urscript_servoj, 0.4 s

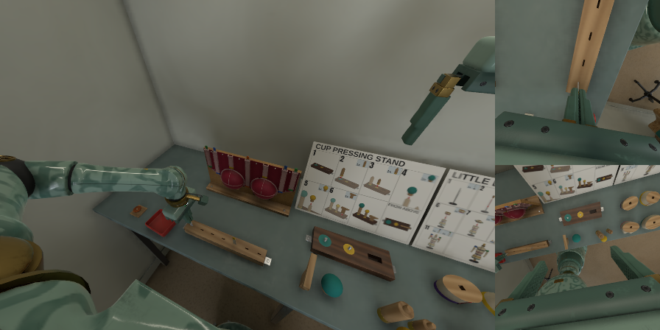R joints 136 37 -103 95 -100 124 -166, 432 -182 499, 0 0 -100, 0 -100 0, 110. L joints 63 74 -90 118 89 -79 -19, 347 352 81, 1 -1 -100, -100 0 -1, 1. Torso joints 373. Base. Head 22 42. Camera 132 31 636, 69 28 -67, 37 -93 0
servoj([2.3768, 0.6422, -1.7897, 1.6585, -1.7493, 2.1672, -2.8945]) # right
rq_move(0) # right
servoj([1.0964, 1.2849, -1.5636, 2.0532, 1.5460, -1.3774, -0.3286]) # left
rq_move(253) # left
set_torso([0.373])
set_base([0.000, 0.000, 0.0000])
set_head([0.3836, 0.7323])

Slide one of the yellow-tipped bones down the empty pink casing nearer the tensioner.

servoj([1.1466, 1.3232, -1.5351, 2.1104, 1.6258, -1.4559, -0.3050]) # left
rq_move(255) # left
set_base([0.000, 0.000, -0.0002])
set_head([0.3807, 0.7300])
